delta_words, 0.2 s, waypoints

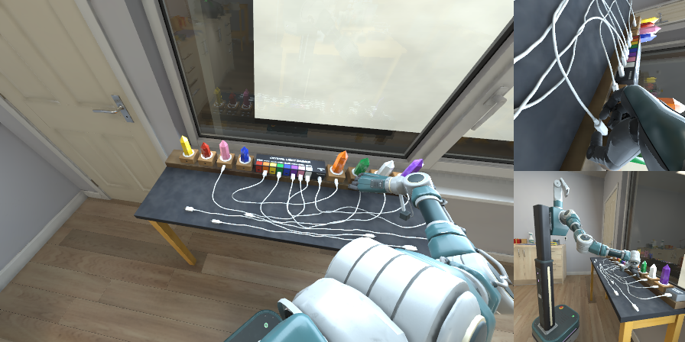R 440 650 485, 10 80 59, -99 0 17, 11, tips 17 28 107, 17 65 108, 7 44 74, -10 40 66, -21 39 60. Base. Head -35 48. Camera 695, 0 75 67, 100 0 0

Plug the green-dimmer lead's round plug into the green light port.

R right 1 near 1 open 1t500500500i500500500m500500500r500500499l500500499
